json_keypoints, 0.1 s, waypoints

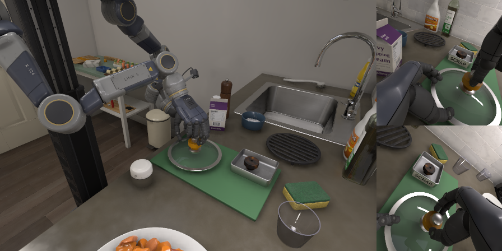R 514 89 84, 0 0 -100, 99 -15 0, 33, tips 15 23 124, 23 71 126, 6 71 126, -10 41 63, -22 39 58. L 460 142 37, 57 -55 -61, -74 -67 -9, 60, tips 19 -10 125, 24 -85 126, 9 -86 124, -9 -40 65, -21 -39 59. Base. Camera 806 -384 461, -48 71 -52, 82 57 2
{"right": {"points": [513.7, 89.0, 204.0, 487.6, 93.1, 84.0, 539.8, 85.2, 83.9], "thumb": [14.8, 23.0, 124.5], "index": [23.4, 71.0, 125.8], "middle": [6.2, 70.6, 125.6], "ring": [-10.3, 41.2, 63.1], "little": [-21.9, 39.2, 57.8]}, "left": {"points": [391.4, 208.5, 109.7, 430.2, 115.2, 33.4, 489.6, 168.9, 40.4], "thumb": [19.2, -10.4, 124.7], "index": [23.6, -85.5, 125.5], "middle": [8.6, -86.0, 124.2], "ring": [-9.5, -40.3, 64.6], "little": [-20.9, -39.0, 58.7]}, "base": [0.0, 0.0, 0.000]}

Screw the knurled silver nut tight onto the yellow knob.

{"right": {"points": [514.6, 89.1, 204.0, 490.8, 75.9, 84.1, 537.4, 101.8, 83.9], "thumb": [14.9, 22.8, 124.5], "index": [23.3, 71.2, 125.8], "middle": [6.2, 70.9, 125.6], "ring": [-10.3, 41.3, 65.4], "little": [-21.2, 39.2, 59.0]}, "left": {"points": [392.4, 208.4, 104.6, 429.8, 115.0, 27.6, 490.2, 169.7, 33.9], "thumb": [15.3, -9.6, 124.8], "index": [23.5, -85.7, 125.6], "middle": [5.9, -86.0, 124.8], "ring": [-9.5, -40.4, 64.2], "little": [-20.6, -38.9, 58.7]}, "base": [0.3, 0.1, 0.000]}
